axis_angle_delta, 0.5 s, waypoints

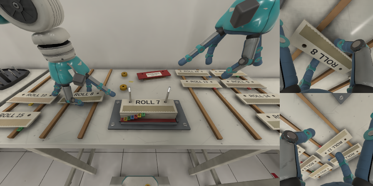R 382 -199 119, -1 0 -100, 100 -1 -1, 57, tips 0 -36 123, 94 0 110, 0 35 123, -94 0 110. L 373 178 19, 0 0 -100, -100 2 0, 43, tips 0 28 123, 94 0 111, 0 -29 124, -92 0 112. Base. Head 0 43. Camera 159 0 232, 73 0 -68, 0 -100 0

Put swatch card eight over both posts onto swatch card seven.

right position: 4.0 -10.9 -3.9; rotation: -0.89 -0.44 -0.07 0.2; gripper: 5.8; thumb: 0.0 0.0 0.0; index: 0.2 0.0 -0.2; middle: 0.0 0.0 0.0; ring: -0.2 0.0 -0.2
left position: -0.8 -2.2 8.7; rotation: 1.00 -0.09 -0.01 1.4; gripper: 2.7; thumb: 0.0 -0.8 -0.3; index: -0.7 0.0 0.6; middle: 0.0 0.9 -0.3; ring: 0.4 0.0 0.4
base: 0.0 0.0 0.0
